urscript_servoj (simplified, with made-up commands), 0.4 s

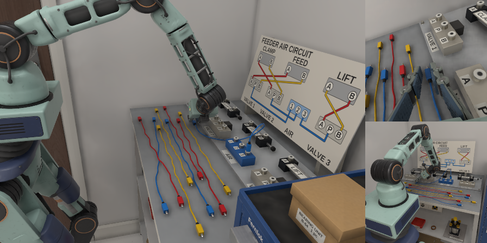R joints 0 65 -4 86 73 59 35, 584 195 33, 5 79 -62, 100 -7 -1, 20. Torso joints 401. Base. Camera 272 -794 504, 23 87 -43, 97 -25 2
servoj([0.0030, 1.1394, -0.0624, 1.4993, 1.2761, 1.0319, 0.6068])
rq_move(218)
set_torso([0.401])
set_base([0.000, 0.000, 0.0000])

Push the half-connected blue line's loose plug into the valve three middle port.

servoj([0.0049, 1.1543, -0.0524, 1.5081, 1.2918, 1.0140, 0.5808])
set_base([0.000, 0.000, 0.0001])
